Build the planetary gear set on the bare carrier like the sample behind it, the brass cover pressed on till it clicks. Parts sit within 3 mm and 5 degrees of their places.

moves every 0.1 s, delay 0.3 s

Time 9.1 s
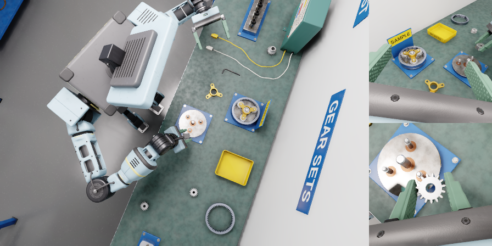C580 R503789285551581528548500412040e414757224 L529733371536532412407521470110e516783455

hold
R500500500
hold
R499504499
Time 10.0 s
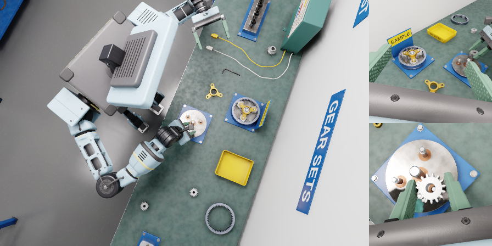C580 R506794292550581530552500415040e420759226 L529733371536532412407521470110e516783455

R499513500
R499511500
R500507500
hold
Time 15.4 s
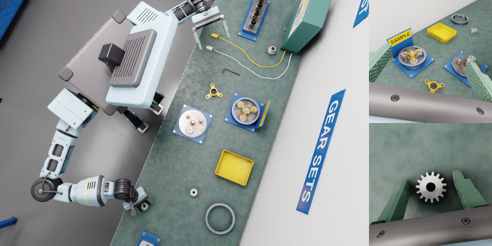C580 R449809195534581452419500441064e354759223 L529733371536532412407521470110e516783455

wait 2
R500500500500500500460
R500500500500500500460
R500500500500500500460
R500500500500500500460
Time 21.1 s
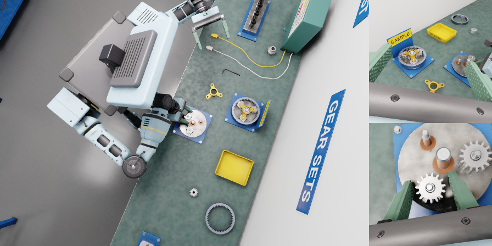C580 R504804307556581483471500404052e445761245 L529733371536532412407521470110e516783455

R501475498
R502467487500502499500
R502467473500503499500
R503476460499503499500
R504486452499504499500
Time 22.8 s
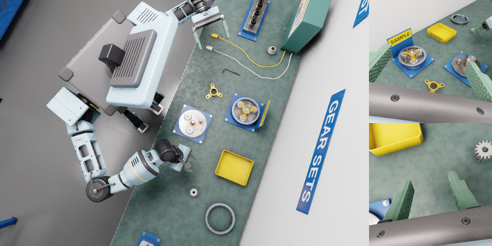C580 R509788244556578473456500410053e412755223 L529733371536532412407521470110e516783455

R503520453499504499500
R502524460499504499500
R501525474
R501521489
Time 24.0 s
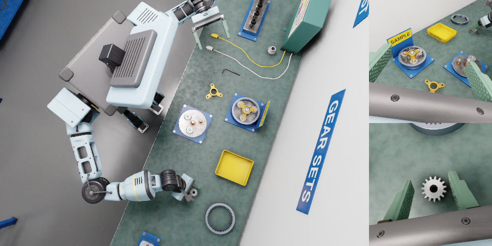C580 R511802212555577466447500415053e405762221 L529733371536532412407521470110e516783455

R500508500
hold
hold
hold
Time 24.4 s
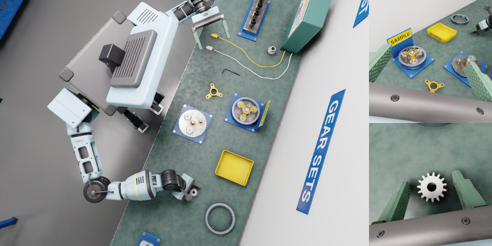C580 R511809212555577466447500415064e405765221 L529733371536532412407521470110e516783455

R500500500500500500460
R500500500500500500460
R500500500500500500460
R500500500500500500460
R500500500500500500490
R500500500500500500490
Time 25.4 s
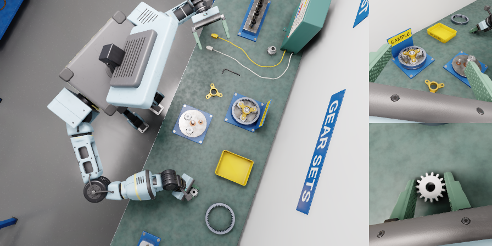C580 R511809212555577467447500415041e405766221 L529733371536532412407521470110e516783455

R505469537500490500500
R506478545500489500500
R506487550500489500500
R506491552500490500500e514495504
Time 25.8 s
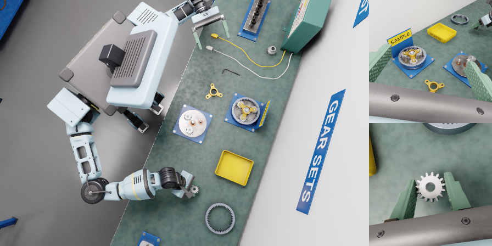C580 R512796219557577471454500411040e405760221 L529733371536532412407521470110e516783455

R506494552500490500500e516495505
R506496552500489500500e517497506
R506498552500489500500e520500508
R506499552500489500500e521500509
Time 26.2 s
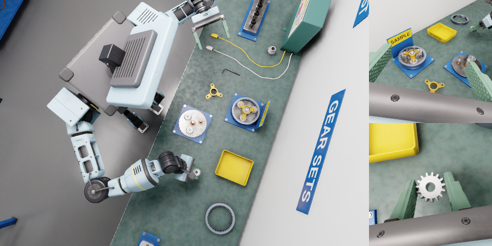C580 R514791240561577480469500405040e409758222 L529733371536532412407521470110e516783455

R506500553501489500500e522500510
R505500553501490500500e524500512
R505501553500490500500e524501513
R506501552500489500500e525501515
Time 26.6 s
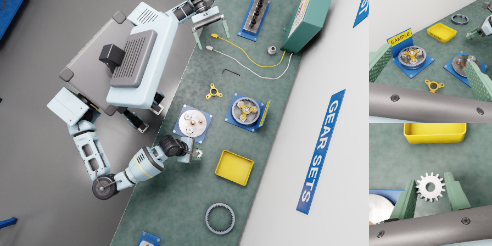C580 R517790263563577490484500401040e417757225 L529733371536532412407521470110e516783455

R505502552500489500500e525502516
R505504552500489500500e525503517
R504506543500491499500e521504516
R503509529501494499500e513505511
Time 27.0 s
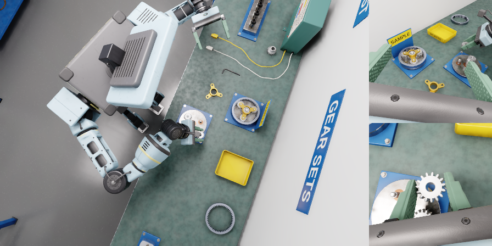C580 R519791285564577500500500400040e428757231 L529733371536532412407521470110e516783455

R501508515501497500500e506505506
R500504505
hold
hold
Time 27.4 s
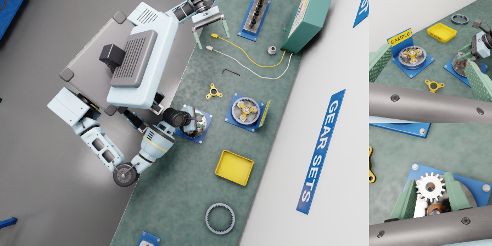C580 R521794301564576507511500401040e437759237 L529732371536532412407521470110e516783455

hold
R500501499
R500504499
R500509499
R500512499
R499513500
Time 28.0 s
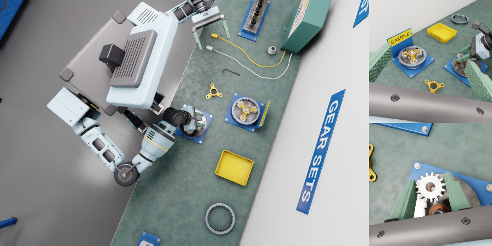C580 R521795302564577508512500401040e437760238 L529733371536532412407521470110e516783455

R499513500
R500512500
R500510500
hold
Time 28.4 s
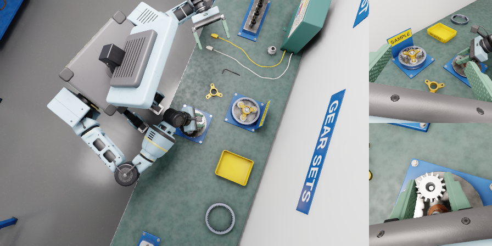C580 R521800302564577508512500401041e437763238 L529733371536532412407521470110e516783455

R500501500
hold
hold
R500501500500500500512
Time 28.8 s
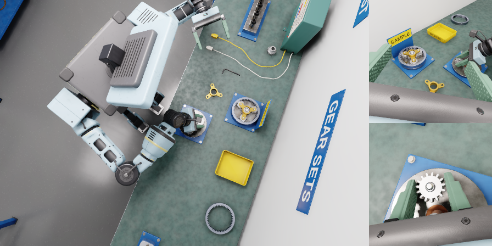C580 R521804301564577508511500401041e437765238 L529733371536532412407521470110e516783455

hold
hold
hold
R500492500
R500480500
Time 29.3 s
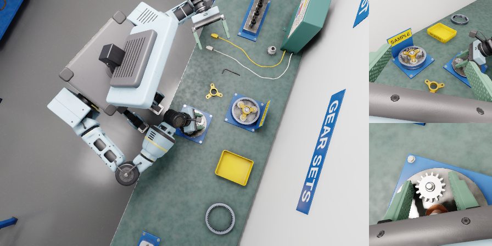C580 R521804301564577507511500401053e437765238 L529733371536532412407521470110e516783455

R501472490500502500500
R502474474500506499500e491482490
R504480458500510499500
R504489448500512499500
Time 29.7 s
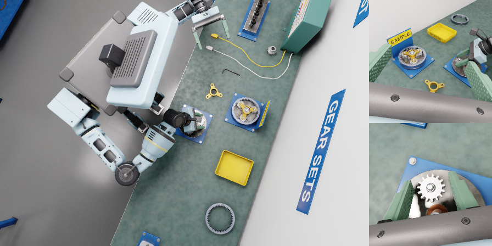C580 R521800301564577507511500401052e437763238 L529733371536532412407521470110e516783455

R505494445500513498500
R505497444500513498500
R504498444499513498500
R504499444499512498500e483497490
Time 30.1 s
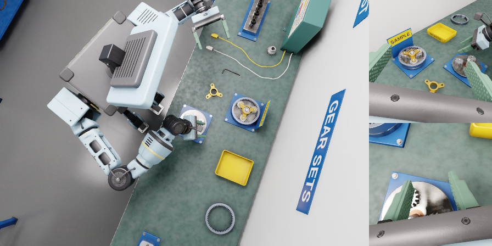C580 R522791286565576499499500400052e431758233 L529733371536532412407521470110e516783455

R504499444499512498500
R504499444499513499500
R504499444500513499500
R504499444499513498500
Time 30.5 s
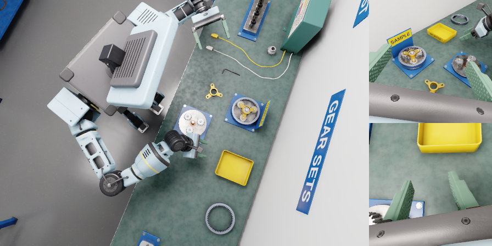C580 R524790262566574487480500402052e423758228 L529733371536532412407521470110e516783455

R504500444499513498500
R504501445499513498500
R503501445499513498500e500499500
R503501444499513499500e502497501
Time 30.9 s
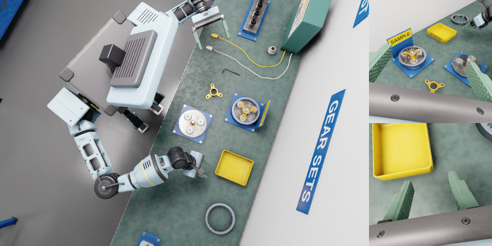C580 R526790237564572474462500408052e419758226 L529733371536532412407521470110e516783455

R503501444498512499500e504497502
R503504445498512499500
R503504445498513498500
R503506446498513498500
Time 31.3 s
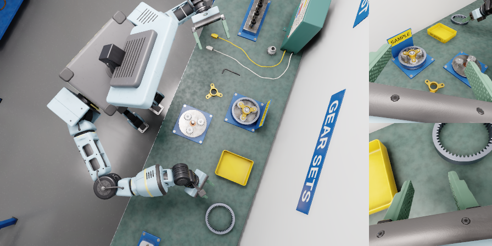C580 R527790213559571461445500417052e419758226 L529733371536532412407521470110e516783455

R503509448499512499500
R503513451499512499500
R502517460498510499500
R501519476498507499500
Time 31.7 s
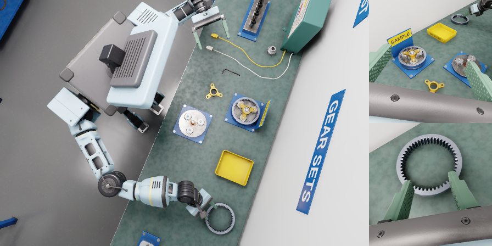C580 R528792189552569449430500428052e424758228 L529733371536532412407521470110e516783455

R501516490499505499500
R501509498
hold
R500500500
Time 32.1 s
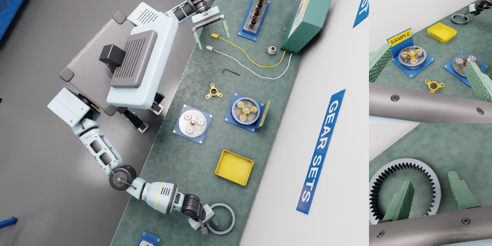C580 R529798173546567442421500438052e433761235 L529733371536532412407521470110e516783455

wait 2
L501500500
L503500499500500501500
L505500498499499503500
L507500498499498504500e503500497
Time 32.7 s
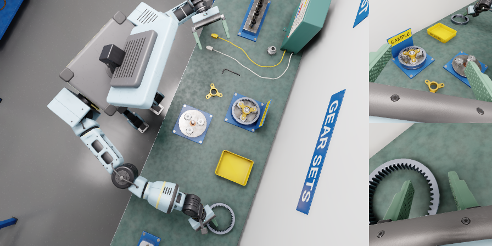C580 R529801172544567440419500441052e434762236 L529733371536532412407521470110e516783455

L509501497499498505500e505500494
L511501496499498506500e505499495
L514501496499497507500e505497496
L515502495499497507500e505497496
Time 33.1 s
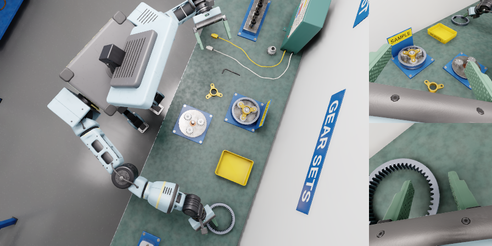C580 R529801172544567440419500441052e434762236 L531733370536532412407517468110e516783455

L518503494500496508500e507497495
L520504493500496509500e508496494
L522505492500495510500e508496494
L523507492500494511500e508496493
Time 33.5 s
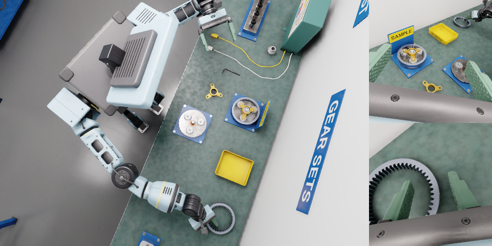C580 R529801172544567440419500441052e435762236 L536733368536535413407507465110e519782453

L525508491500493511500e508495493
L526511490501492512500e508495493
L528513490501491512500e508494493
L529514491502490512500e508494493
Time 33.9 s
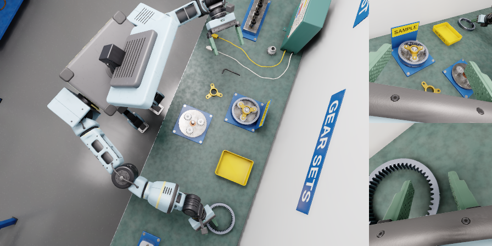C580 R529801172544567440419500441052e434762236 L546735365536540416409494458110e522780450

L530517492502490512500e508493492
L530518493503489512500e508492493
L531521494504488512500e508492493
L532522495504486511500e507491494
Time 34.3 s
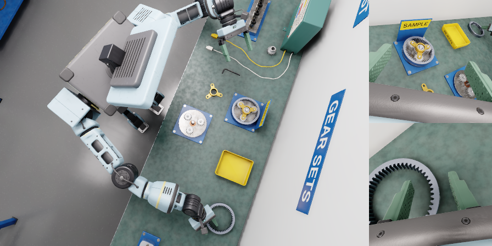C580 R529801172544567440419500441052e434762236 L558740361539548421418479447110e526777447

L532524497505485511500
L531526500506485510500e507491493
L531527503506485509500e506491494
L531527506506484508500e505490496
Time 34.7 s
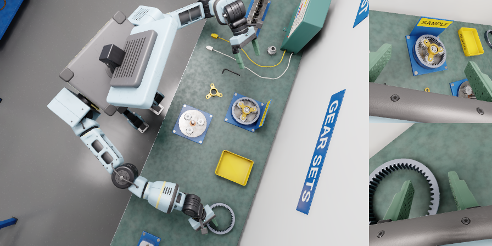C580 R529801172544567440419500441052e434762236 L571748358542559431434468432110e529774444

L531527509506483507500e504491497
L530527512507482506500e504490497
L528527516507482505500e504490497
L527525519508482504500e503491498
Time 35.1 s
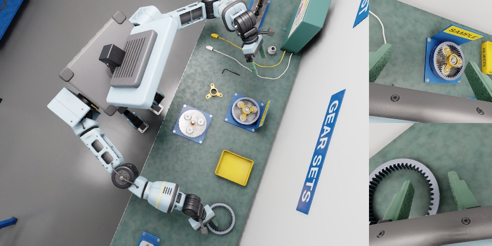C580 R529801172544567440419500441052e434762236 L585760359547571447456467417110e532770442

L526524522508482503500e503492497
L525521524507482502500e502490499
L523521526507483501500e502491499
L522518528507484500500e502491499
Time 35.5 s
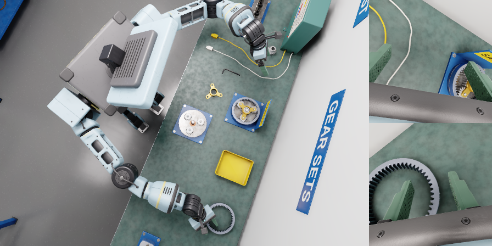C580 R529801172544567440419500441052e434762236 L596770364552578465479472406110e533766440

L520516529507484500500e502493498
L518513530507485499500e502494498
L515512529507486499500e501495499
L513511529507487498500e500494501
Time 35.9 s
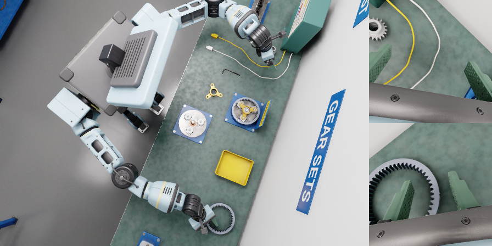C580 R529801172544567440419500441052e434762236 L608780376556583490508483402110e534762440

L512508527506488498500e500494501
L510506526505489498500e500495501
L508505523505490498500e500497500
L507504521505491498500e500496500
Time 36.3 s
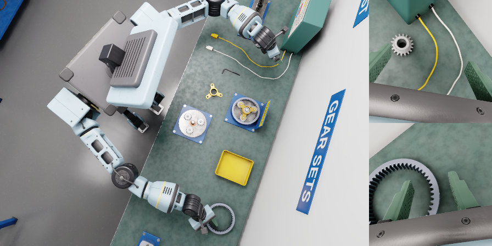C580 R529801172544567440419500441052e434762236 L614784387556582508527491404110e535760439

L506504518504493498500e500496501
L505502515503494498500
L503501512502496499500
L502500508501497499500
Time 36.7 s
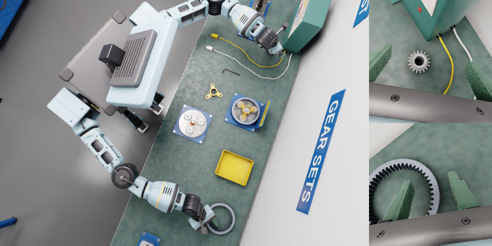C580 R529801172544567440419500441052e435762236 L619788399556579525543498410110e535758440

L502500505
hold
hold
hold
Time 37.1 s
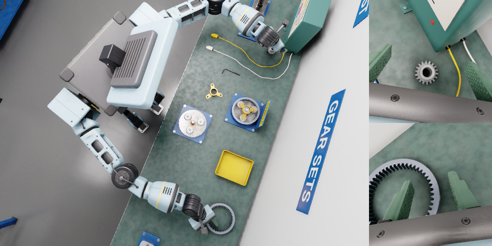C580 R529801172544567440419500441052e434762236 L620788404556577531549500413110e535757440

hold
hold
L499501499
hold
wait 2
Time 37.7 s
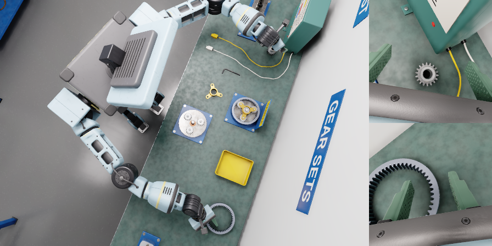C580 R529801172544567440419500441052e434762236 L621788404556577532550499413110e535757440

L498510496501500500460
L496519493501499500460
L496522493500499500460
L498519496500500500464
L499511498
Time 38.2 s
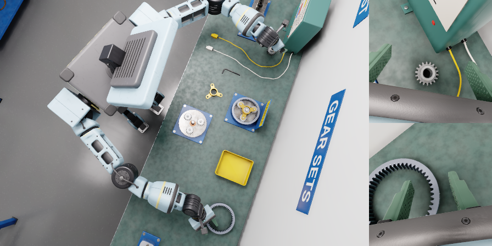C580 R529801172544567440419500441052e434762236 L620789404556577532550499413110e535758440

hold
L500500500
hold
hold
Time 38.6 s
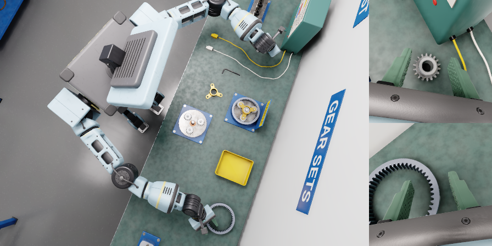C580 R529801172544567440419500441052e434762236 L619797402556576533550500414054e535760439

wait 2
L500507500
L500513501
L500514501
L500511501
L500507500
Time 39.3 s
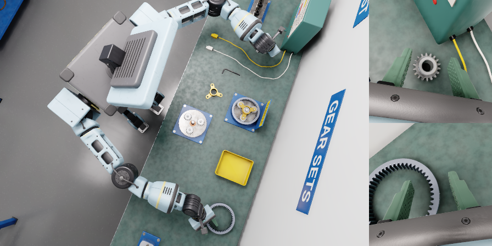C580 R529801172544567440419500441052e434762236 L619798402556576532550500413054e535760439

hold
hold
hold
L500500500500500500460
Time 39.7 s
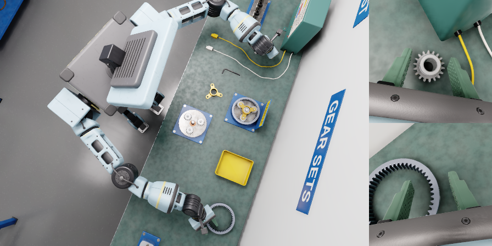C580 R529801172544567440419500441052e434762236 L619803402556576533550500413054e535761439

L500500500500500500460
L500500500500500500460
L500500500500500500464
hold
hold
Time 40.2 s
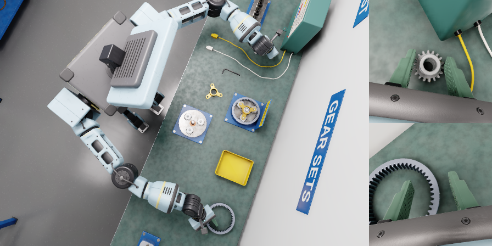C580 R529801172544567440419500441052e434762236 L619803402556576532550500413036e535761439

L499493499500501500500
L499480498500502500500
L496468492499507500500e498489505
L487464482499514500500e496487509
L479468473500518500500e495489510
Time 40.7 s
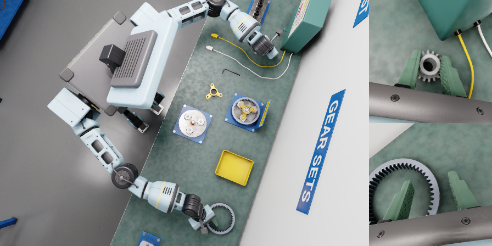C580 R529801172544567440419500441052e434762236 L619803402556576532550500413029e534761440

L474477466500519500500
L471483463500519500500
L469488462500519500500
L468490462500519500500
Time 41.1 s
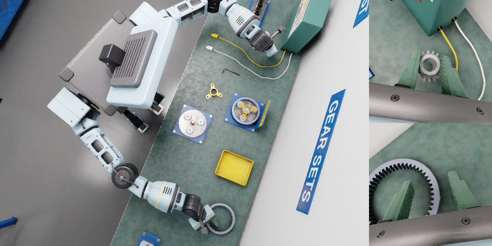C580 R529801172544567440419500441052e435762236 L614789395561577521534500406029e533757443

L468492462500519500500
L467494462499519501500
L466496462499519501500
L465496462500519500500e503497496
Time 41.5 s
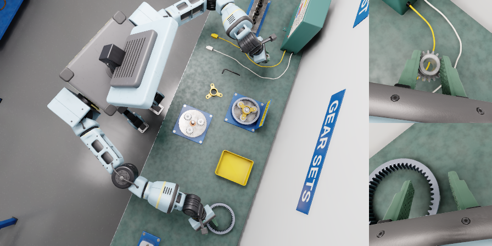C580 R529801172544567440419500441052e434762236 L603784381564576506509500400029e532756445

L465496463500519500500
L465497463499519500500
L464498463499519501500
L463499464500519500500
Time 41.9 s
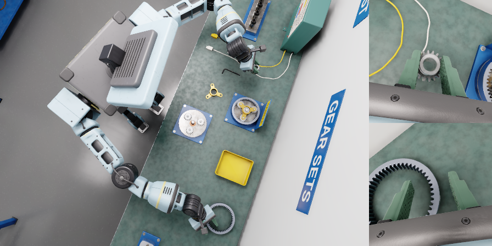C580 R529801172544567440419500441052e434762236 L586782363563576486478500402029e532755444

L462499464500519500500
L462499465499519500500
L462499466499519501500e507499486
L462500466500519501500
